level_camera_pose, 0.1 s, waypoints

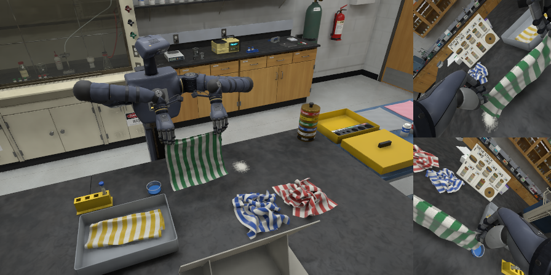R -200 662 1050, 2 100 -6, 34 -6 -94, 0, tips 16 38 125, 23 50 125, 4 49 125, -13 47 121, -28 49 109. L 12 664 1131, 1 100 -6, -14 6 99, 0, tips 15 -39 125, 21 -53 126, 5 -51 126, -13 -47 122, -28 -49 109. Base. Camera 899, -3 52 85, 100 5 0
R450666513502600494534494406000t500500500i500500500m500500500r500500500l500500500 L503666533501600494486506599000t500500500i500500500m500500500r500500500l500500500 B500500500

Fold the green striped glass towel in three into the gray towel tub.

R450661510500600500533500406000t501521491i497488495m501495497l500501500 L504662531500600501485499599000t502476489i499515494m500507496 B500500501
